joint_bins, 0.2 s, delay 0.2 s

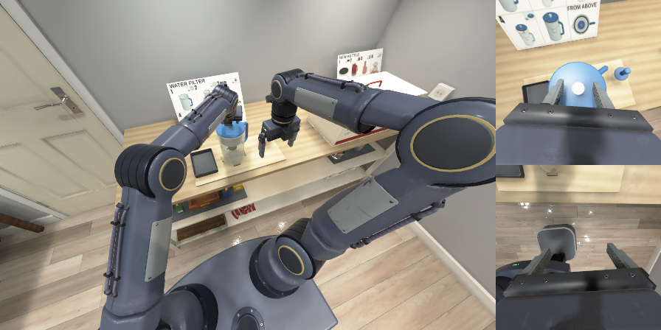R joints -11 -1 -13 103 -21 78 3, 361 -305 287, 0 0 -100, 0 -100 0, 110. L joints -45 66 -4 44 -27 52 29, 618 -228 254, 54 -22 -81, -39 -92 0, 56. Torso joints 489. Camera 40 -35 715, 55 -27 -79, -44 -90 0

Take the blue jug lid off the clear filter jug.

128 128 128 128 128 128 128 255 127 128 127 131 127 124 130 38 128
